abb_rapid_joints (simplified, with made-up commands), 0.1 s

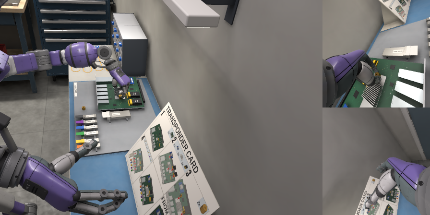R joints 39 75 41 139 -114 95 -42, 421 -356 414, 86 43 -27, 35 -89 -30, 96, tips 15 -12 123, 21 106 124, 4 106 125, -13 107 122. L joints 72 58 -36 74 90 -71 -44, 562 370 53, 1 0 -100, -71 71 -1, 2, tips 15 -35 124, 17 -59 124, 6 -45 63, -10 -43 56. Torso joints 438. Base. Camera 397 -669 815, 28 74 -61, 96 -26 11
T_ROB_R: MoveAbsJ [38.6,75.2,41.0,138.7,-114.2,95.1,-42.2], v10, fine, tool0;
T_ROB_R: g_MoveTo 96.0;
T_ROB_R: Set_thumb [15.0,-12.0,123.1];
T_ROB_R: Set_index [21.1,105.7,124.2];
T_ROB_R: Set_middle [3.9,106.3,125.3];
T_ROB_R: Set_ring [-12.5,106.7,121.6];
T_ROB_L: MoveAbsJ [72.1,58.1,-35.6,74.4,90.1,-70.6,-43.7], v10, fine, tool0;
T_ROB_L: g_MoveTo 2.2;
T_ROB_L: Set_thumb [15.3,-34.5,123.5];
T_ROB_L: Set_index [16.7,-58.7,124.3];
T_ROB_L: Set_middle [6.3,-44.6,63.0];
T_ROB_L: Set_ring [-10.0,-42.8,55.5];
Set_torso [437.7];
Set_base [0.0,0.0,0.0];

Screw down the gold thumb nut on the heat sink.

T_ROB_R: MoveAbsJ [38.5,75.1,41.0,138.7,-114.2,95.1,-42.3], v10, fine, tool0;
T_ROB_L: MoveAbsJ [71.5,58.6,-35.6,75.8,89.1,-69.3,-40.9], v60, fine, tool0;
T_ROB_L: g_MoveTo 0.0;
T_ROB_L: Set_thumb [15.3,-35.5,123.5];
T_ROB_L: Set_index [15.7,-58.7,124.3];
T_ROB_L: Set_middle [6.3,-43.6,63.0];
T_ROB_L: Set_ring [-10.0,-41.8,56.5];
